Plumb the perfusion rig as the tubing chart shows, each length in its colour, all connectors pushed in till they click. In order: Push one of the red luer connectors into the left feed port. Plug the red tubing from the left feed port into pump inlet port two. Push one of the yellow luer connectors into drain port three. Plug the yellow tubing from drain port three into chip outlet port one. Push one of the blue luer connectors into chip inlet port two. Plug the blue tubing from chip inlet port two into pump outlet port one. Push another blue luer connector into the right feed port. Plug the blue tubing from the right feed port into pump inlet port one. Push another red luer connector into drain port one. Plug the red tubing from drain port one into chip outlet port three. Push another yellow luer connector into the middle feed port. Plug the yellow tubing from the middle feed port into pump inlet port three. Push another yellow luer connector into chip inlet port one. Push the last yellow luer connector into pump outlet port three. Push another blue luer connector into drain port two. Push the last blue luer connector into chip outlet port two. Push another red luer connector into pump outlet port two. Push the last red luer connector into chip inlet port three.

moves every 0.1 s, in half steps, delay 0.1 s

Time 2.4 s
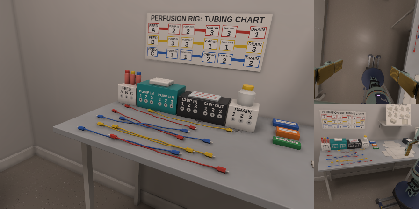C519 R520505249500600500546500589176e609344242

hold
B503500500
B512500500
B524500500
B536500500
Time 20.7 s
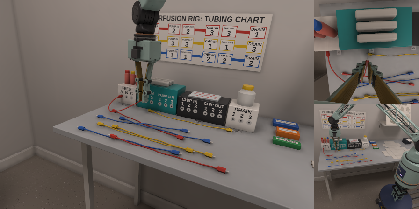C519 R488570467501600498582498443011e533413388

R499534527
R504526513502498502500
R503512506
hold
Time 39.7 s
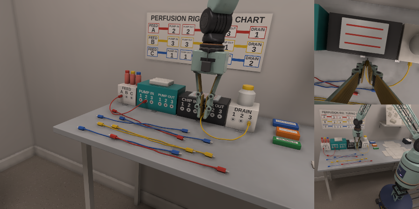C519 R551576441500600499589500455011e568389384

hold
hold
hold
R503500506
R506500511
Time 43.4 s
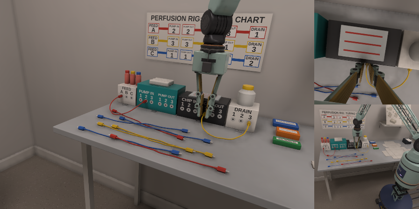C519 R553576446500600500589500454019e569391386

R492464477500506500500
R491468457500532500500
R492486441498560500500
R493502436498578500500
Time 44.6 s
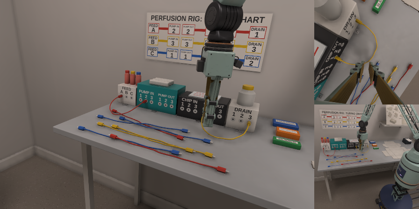C519 R549574417500600501486501401019e565380374

R495516450498544500500
R497516458498522500500
R500512474
R500506488
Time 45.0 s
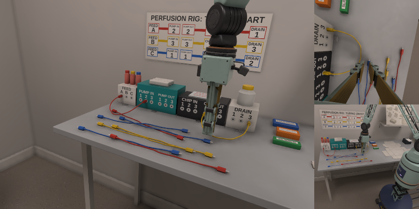C519 R548577407500600501454501411019e561380372

hold
hold
R487516506498500500507
R478532512
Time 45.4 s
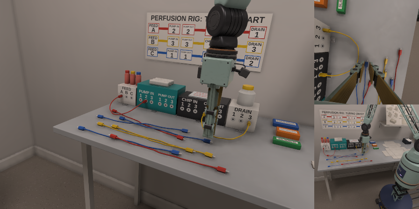C519 R548577405500600500454500411019e561380373

R481540509
R492532503
R500516500
R500506500
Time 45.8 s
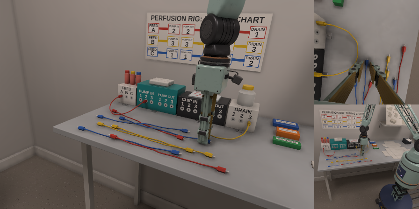C519 R545584407500600499454500411026e557386377

hold
hold
hold
hold
R500504500500500500490
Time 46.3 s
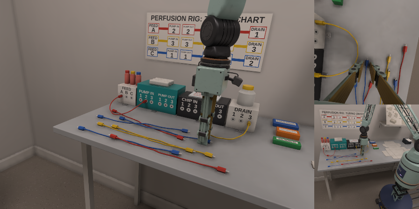C519 R545584407500600500454500411026e557386378

R500504500500500500490
R500504500500500500490
R500502500500500500478
hold
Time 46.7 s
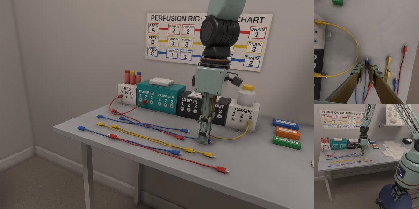C519 R545585407500600500454500411014e557386378

R500502500
hold
hold
R499490504500498500500
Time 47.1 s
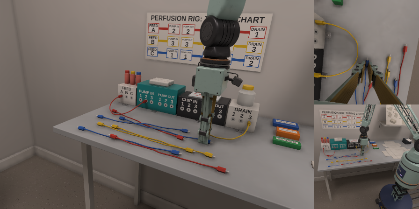C519 R545585407500600500454500411011e557386378

R496470513500494500500
R491456530500476500500
R484456551500448500500
R481468564498426500500
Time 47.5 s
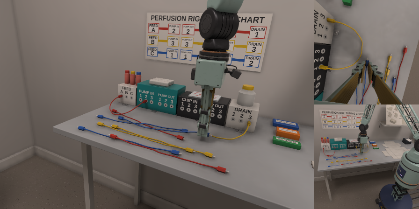C519 R544578411500600500466500406011e558383375

R479476569500418500500
R478486571502416500500
R477488569502414500500
R479488569502414502500
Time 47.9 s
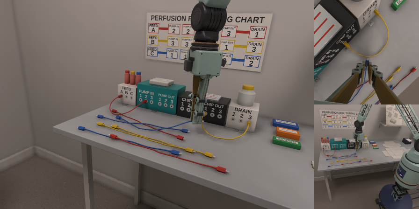C519 R540574423500600499516499401011e559383376

R479486569502416502500
R479486569502418502500
R479492569502424502500
R487506565502440502500
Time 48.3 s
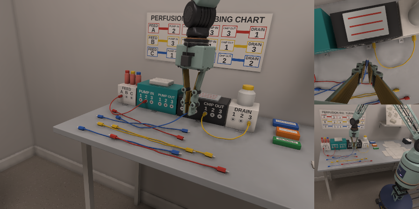C519 R535571439500600499575499434011e558387379

R493522556502458502500
R501532538504480501500
R503528520
R503516508
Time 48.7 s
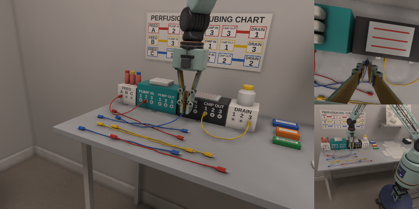C519 R534575449500600498589499455011e558394385

hold
hold
hold
R503500506
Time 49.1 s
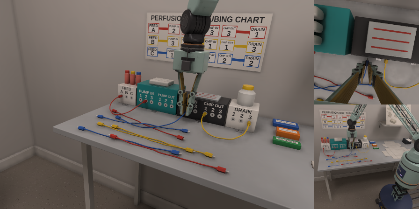C519 R534576450500600500589500454011e558395386

R506500511
R506500513
R506500511
R506500511
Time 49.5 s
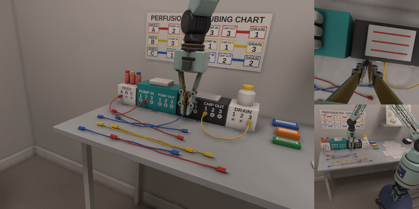C519 R535576452500600500589500454011e559396387

R506500511502500500500
R506502511
R506502513504500497500
hold
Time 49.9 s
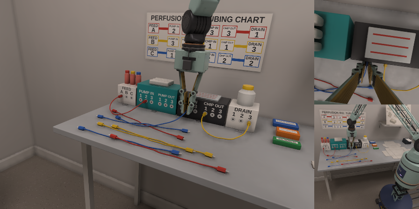C519 R536576453500600500589500455011e559396388

hold
hold
R509500517
R512502522504500499500
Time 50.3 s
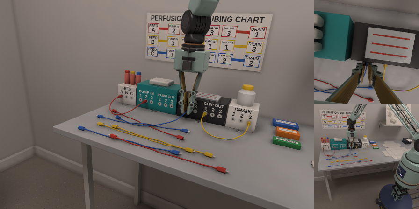C519 R536576453500600500589500455011e559396388

R513502526506500497500
R513502528
hold
hold
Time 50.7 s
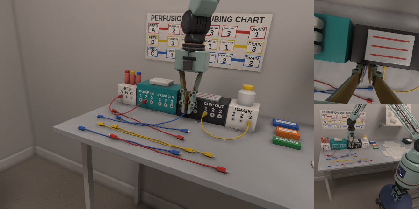C519 R536576454501600500589500455011e559397388

R506500513
R501500506504500499500
R500500502502500500500
R500498498500502500500
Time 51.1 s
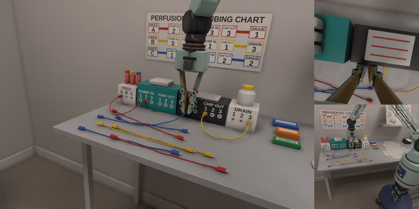C519 R537576454500600500589500455011e560397388

hold
hold
R500498498500500500510
R500498498500500500508
hold
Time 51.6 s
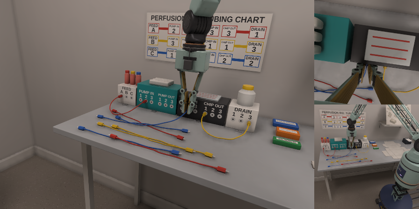C519 R537576454499600500589500455011e560397388

hold
R500498498
R494484491
R483468485500498500500
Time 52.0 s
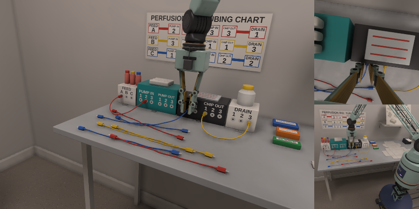C519 R536576454500600500589500455020e560396388

R451466484500486500500
R417482490500470500500
R389500493498446498500
R375508493500426498500
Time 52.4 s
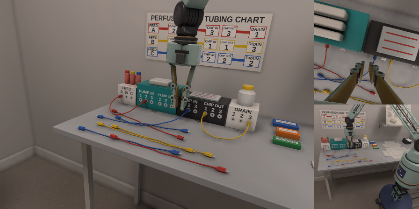C519 R524570451500600500595500469020e555393383

R369510496500416500500
R371512494500416502500
R373514495500416502500
R375512495501418504500
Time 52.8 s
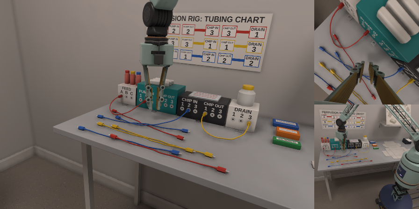C519 R498572450502600499596499527020e538400381

R384510496501426504500
R396510498501440504500
R410512497501458504500
R425516499501474504500
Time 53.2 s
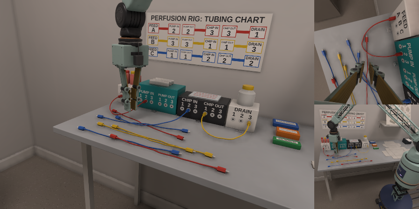C519 R475574449502600500572499569020e524408379

R445516497501488504500
R464512500
R482506501
R494502501
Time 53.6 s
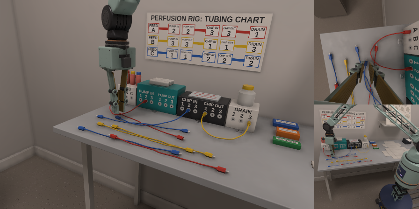C519 R464577448502600500566499575020e517414379

hold
hold
R500500500500500502500
hold
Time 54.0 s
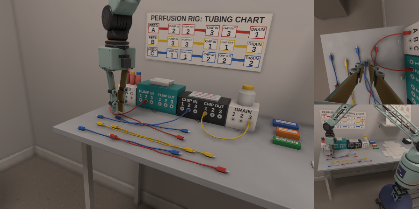C519 R464577448500600500566500575020e517414378

R505508495500500500507
R514524487
R516536485500502500500
R510536490
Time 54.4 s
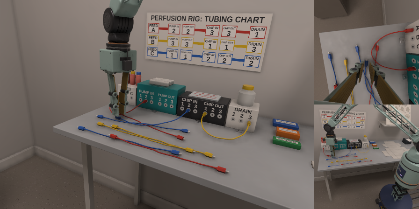C519 R465580447500600500566500575027e517414379

R502526498
R500512500
hold
hold
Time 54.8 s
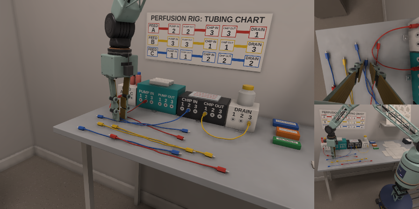C519 R466584446500600500567500575027e517416380

hold
R500510500502500500474
hold
hold
hold
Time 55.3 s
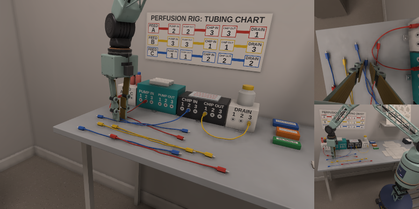C519 R466584446499600500567501575021e517416380

hold
hold
hold
hold
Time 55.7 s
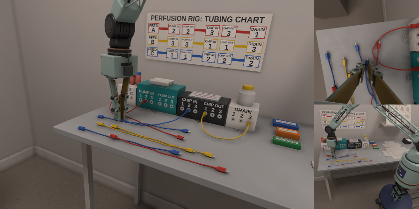C519 R466584446500600500567500575012e517416380

hold
hold
R509488505500502498500
R520470509500508498500
R535458516500530500500
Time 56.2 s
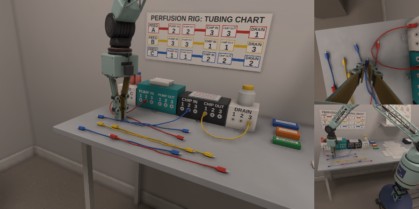C519 R467583446500600500568500574012e517415380

R551458524500556500500
R566468531500576500500
R575474536498586500500
R579482537500592498500
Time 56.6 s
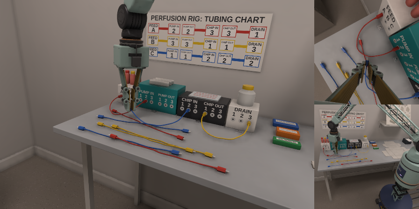C519 R478575452499600500592500539012e525409380

R577484537500592498500
R573484536500586498500
R569486535500576498500
R560500532500556498500
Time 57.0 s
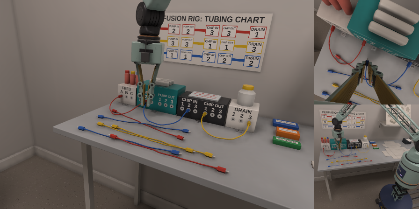C519 R494571459499600500597501476012e535406384

R550514530500536498500
R531524525502518498500
R515524518
R506514509
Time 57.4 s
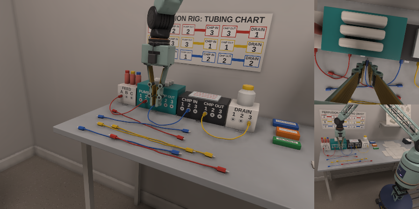C519 R502574465499600499589500455012e541407389

hold
hold
R498500498
hold
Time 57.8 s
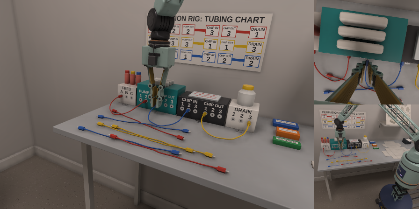C519 R503575466500600500589500455012e541409390

hold
R503502506
R506502511
R507502515
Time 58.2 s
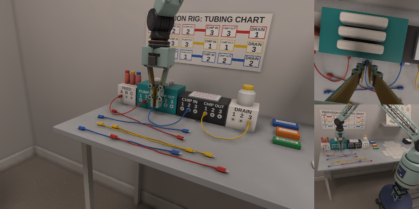C519 R503575466500600500589500455012e541409390

R506500513
R504498511
R506498511502500500500
R506502513
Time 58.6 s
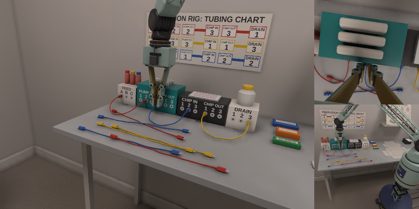C519 R504576469500600500589500455012e542410391

R506502513504500499500
hold
hold
R507500517
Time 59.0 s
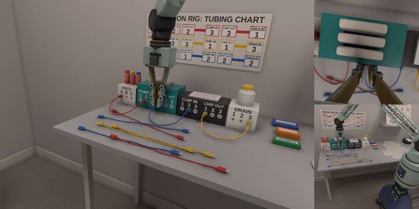C519 R504576469500600501589500455012e542410391

R510500521504500497500
R513502526506500497500
R513502528
hold
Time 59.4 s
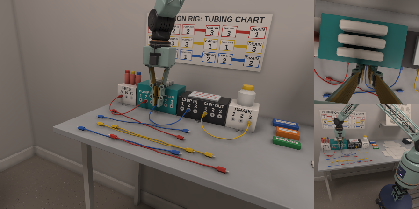C519 R505575469501600500589499455012e542411392

hold
R506500513504500499500
R503500506502500500500
R500498502500500502500
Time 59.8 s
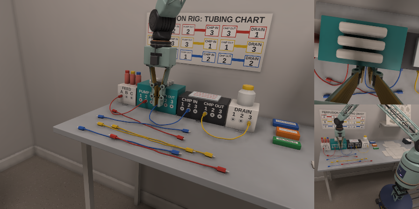C519 R505576470500600500589500455012e542411392

R500498498
hold
hold
R502498498498500498510
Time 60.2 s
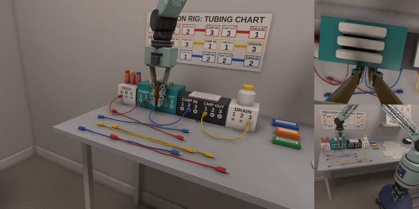C519 R505576470499600500589501455012e543411392

R500498498498500500507
hold
hold
R500498500
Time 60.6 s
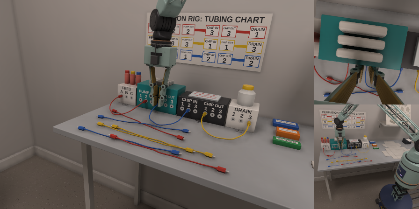C519 R505575470499600499589500455019e543411392

R494482491
R480466481500494500500
R448468470502472500500
R421488467500446498500
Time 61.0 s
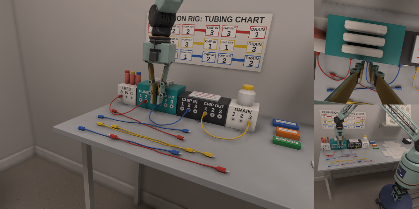C519 R503572468499600500590501456019e542408390

R407504467500424498500
R409508469500410498500
R412512471500406500500
R414516472500404502500
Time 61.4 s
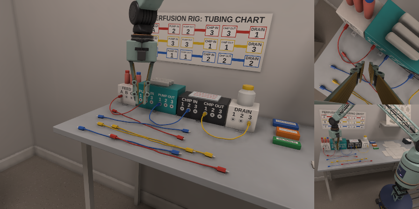C519 R484571461501600500599499513019e532409385

R414516474498404502500
R414512472498404502500
R414514472500408502500
R416514472500410502500
